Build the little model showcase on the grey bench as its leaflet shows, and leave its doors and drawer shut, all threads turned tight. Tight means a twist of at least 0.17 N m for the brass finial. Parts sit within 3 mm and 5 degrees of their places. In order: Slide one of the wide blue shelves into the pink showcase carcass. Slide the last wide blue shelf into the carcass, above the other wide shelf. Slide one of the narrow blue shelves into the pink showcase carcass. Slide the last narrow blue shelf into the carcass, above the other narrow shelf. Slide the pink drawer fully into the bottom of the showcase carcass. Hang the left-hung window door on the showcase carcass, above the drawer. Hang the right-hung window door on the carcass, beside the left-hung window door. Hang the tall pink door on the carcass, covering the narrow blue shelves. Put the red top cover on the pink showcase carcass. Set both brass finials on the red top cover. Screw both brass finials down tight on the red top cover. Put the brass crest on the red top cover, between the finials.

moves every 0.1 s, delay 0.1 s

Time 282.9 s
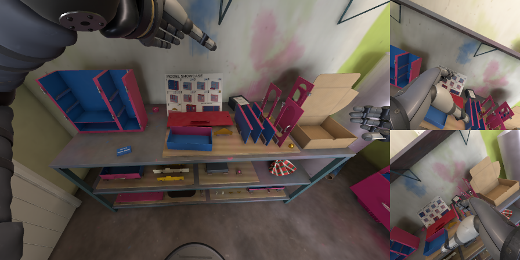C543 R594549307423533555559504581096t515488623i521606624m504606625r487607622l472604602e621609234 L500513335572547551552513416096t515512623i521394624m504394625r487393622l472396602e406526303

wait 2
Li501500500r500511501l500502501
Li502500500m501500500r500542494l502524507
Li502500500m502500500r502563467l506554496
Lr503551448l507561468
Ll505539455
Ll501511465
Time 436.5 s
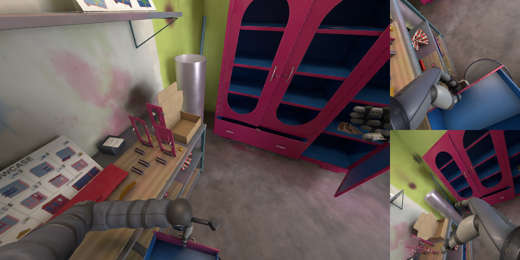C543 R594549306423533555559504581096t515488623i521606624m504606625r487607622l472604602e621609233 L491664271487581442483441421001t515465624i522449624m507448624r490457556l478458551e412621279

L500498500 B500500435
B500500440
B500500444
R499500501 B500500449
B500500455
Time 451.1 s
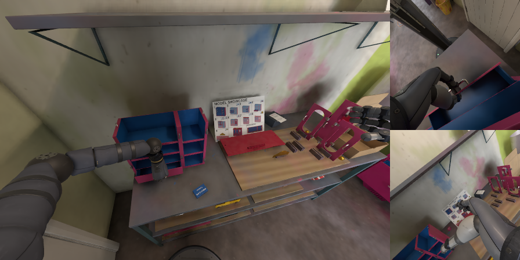C543 R594549307423533555559504581096t515488623i521606624m504606625r487607622l472604602e621609233 L451670342493591541482458589001t516465624i523449624m508449624r490457556l478458551e399586299

L500499500
hold
hold
L500501500500500500500t501490497i500502499m498507496
Lt499500500i500501500m500501500
Lt500502500i500498500m500498500
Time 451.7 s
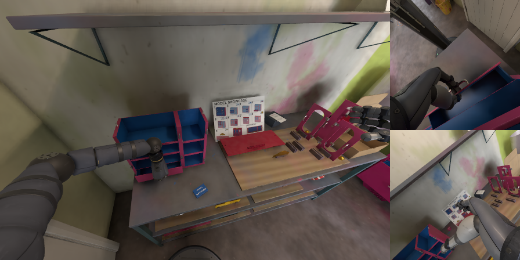C543 R594549307423533555559504581096t515488623i521606624m504606625r487607622l472604602e621609234 L451670343493591541482459589002t516466624i523449624m508449624r490457556l478458551e399586300

Lt500503500i500497500m501496500
Lt500503499i500495500m501495500
L500500499t500506500i500490501m501488501r500501502l500501501
Lt500506500i500490501m499489501r500504503l501503503
Lt500503501i501492501m499492501r500501505l501502505
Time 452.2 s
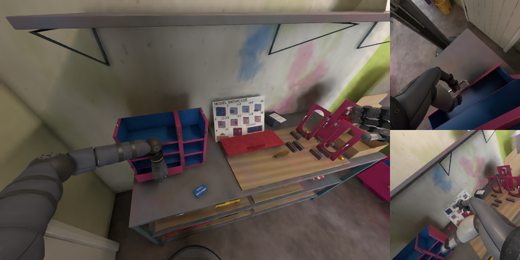C543 R594549307423533555559504581096t515488623i521606624m504606625r487607622l472604602e621609233 L451670343493591541482458589019t516473624i523439625m508439624r490458557l478460552e399586299

Lt500499501m498494501r500501504
Lr500499505l500500502
Lt500498500i500499500m498497501r500501505l500499503
hold
Lm499498501r500500502l500500503
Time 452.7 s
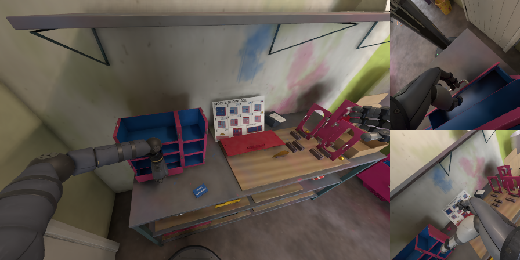C543 R594549307423533555559504581096t515488623i521606624m504606625r487607622l472604602e621609233 L451670343493591541482458589022t516472625i524435625m506434625r490460564l478460557e399586299

Lr500500501
hold
L500498499
L500493498
L501488497501500500500t499495500i500504500m501505500e495492500
L501484495502500501500e493488500
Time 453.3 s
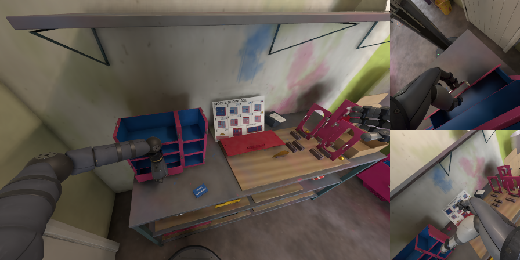C543 R594549307423533555559504581096t515488623i521606624m504606625r487607622l472604602e621609233 L451667342493591542482458589022t515472625i524436625m506434626r490460566l478461559e398585299

L501484493506499502500t500499500m501506500
L502491491511499503500i500504501m500506500
L502497490514499503500t500503500i500504501m500506500
L502501490516498504500i500505500
L501504490517498504500t500491498i499503498m500503498l501500500
